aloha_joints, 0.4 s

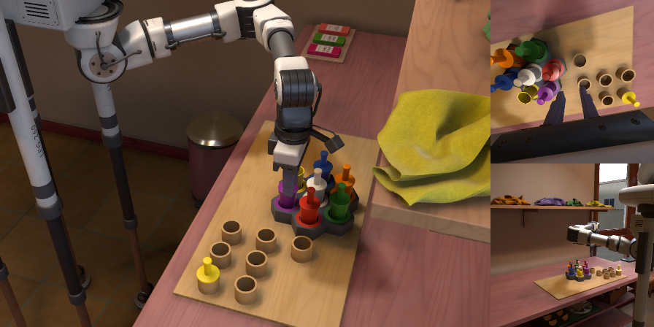R joints -38 98 86 104 82 92 113, 718 -125 172, 1 0 -100, 1 -100 0, 28. Torso joints 663. Base. Camera 895 -938 888, -25 74 -62, 95 32 0
[-0.661, 1.709, 1.495, 1.820, 1.428, 1.609, 1.969, 0.25, 0.663, 0.000, 0.000, 0.000]

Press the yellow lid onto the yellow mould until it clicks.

[-0.497, 1.679, 1.529, 1.920, 1.462, 1.575, 1.711, 0.25, 0.663, 0.000, 0.000, 0.000]
